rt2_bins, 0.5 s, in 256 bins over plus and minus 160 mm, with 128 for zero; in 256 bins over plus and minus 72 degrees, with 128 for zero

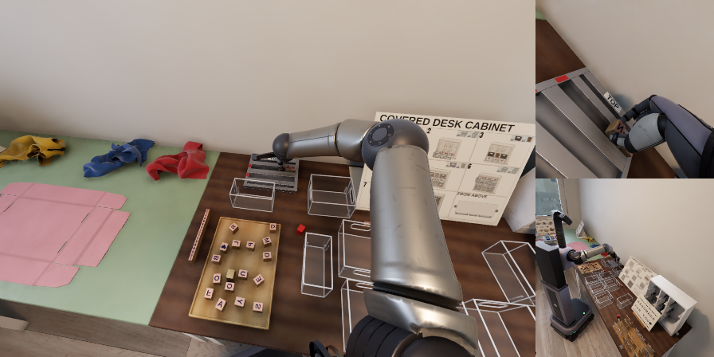R 635 -265 43, 3 -1 -100, 88 -46 3, 9, tips 13 24 104, 13 54 105, 6 38 53, -9 36 47. Base. Head -20 49. Camera 125 -28 611, 62 -22 -76, -34 -94 0

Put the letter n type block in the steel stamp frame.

0 127 125 120 128 128 128 255 128 128 128 128 128 128 128 128 128 128 128 128 128 128 128 128 128
